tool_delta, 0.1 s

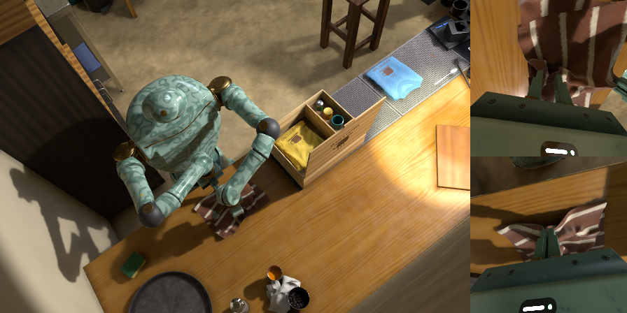R -323 1579 635, 8 99 -10, 80 0 60, 2. L -240 1589 528, -3 100 5, -50 -6 87, 23. Base. Camera 1650, -13 89 44, 99 15 0

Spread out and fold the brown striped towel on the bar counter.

R500500500500500500498 L497489495501499528502 B500500500
